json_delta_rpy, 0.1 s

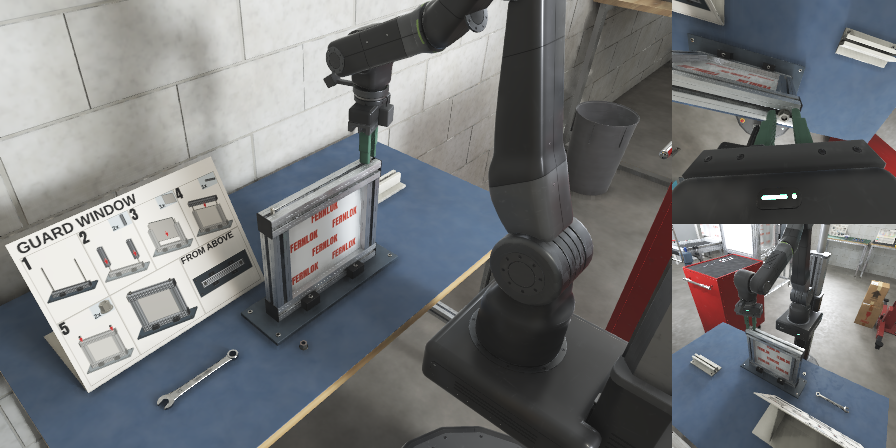R 481 -76 1047, 0 0 -100, 32 -95 0, 22. Base. Camera -149 688 1608, 55 -58 -60, -72 -69 1

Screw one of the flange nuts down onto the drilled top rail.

{"arm": {"position": {"x": 0.7, "y": 0.3, "z": 0.3}, "rotation": {"roll": 0.0, "pitch": 0.0, "yaw": 9.0}}}
